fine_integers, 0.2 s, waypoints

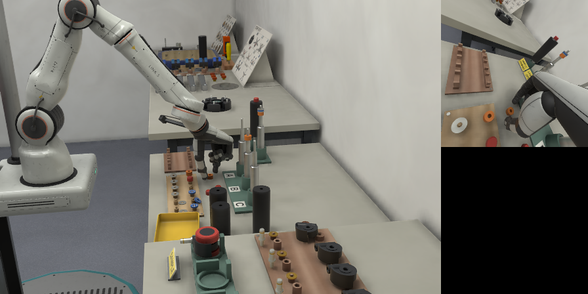R 571 79 28, 0 0 -100, 66 75 0, 23, tips 21 36 176, 21 98 178, 9 62 105, -14 57 93, -30 55 84. Base. Camera 425 -1483 701, 11 93 -35, 99 -13 -3
57127,7916,2760,-11055,-29402,24,2270,2079,3580,17630,2127,9795,17834,896,6163,10540,-1404,5745,9342,-2993,5546,8442,0,0,0

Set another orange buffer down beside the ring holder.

57214,7850,2628,-11055,-29403,21,2280,2106,3583,17635,2102,9715,17821,874,6231,10518,-1409,5752,9319,-2991,5591,8399,3,1,0
